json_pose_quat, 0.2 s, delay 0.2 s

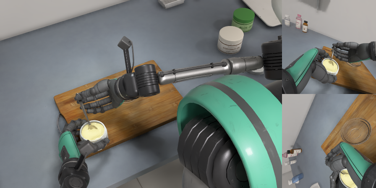R 502 311 860, 31 91 -26, 58 -40 -71, 0, tips 15 39 123, 20 52 125, 4 50 125, -13 47 121, -28 49 109. L 412 317 813, 43 -75 -50, -89 -43 -12, 65, tips 15 -5 124, 21 -85 125, 4 -86 126, -12 -83 122, -27 -82 109. Camera -143 425 1570, 61 -27 -75, -45 -89 -3
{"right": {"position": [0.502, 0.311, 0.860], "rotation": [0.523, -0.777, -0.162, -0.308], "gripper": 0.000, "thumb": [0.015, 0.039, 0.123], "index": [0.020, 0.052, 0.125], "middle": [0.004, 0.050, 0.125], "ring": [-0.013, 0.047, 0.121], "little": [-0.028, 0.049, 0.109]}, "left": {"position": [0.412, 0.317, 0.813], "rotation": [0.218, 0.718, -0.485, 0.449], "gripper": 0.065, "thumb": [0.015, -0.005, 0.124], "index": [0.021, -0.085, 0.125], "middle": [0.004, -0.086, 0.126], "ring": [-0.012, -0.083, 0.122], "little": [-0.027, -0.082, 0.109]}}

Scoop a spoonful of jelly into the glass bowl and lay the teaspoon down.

{"right": {"thumb": [0.015, 0.057, 0.116], "index": [0.020, 0.040, 0.120], "middle": [0.004, 0.046, 0.123], "ring": [-0.012, 0.045, 0.120]}, "left": {"gripper": 0.050, "thumb": [0.015, -0.015, 0.125], "index": [0.021, -0.080, 0.125], "middle": [0.004, -0.085, 0.125], "ring": [-0.012, -0.081, 0.122]}}
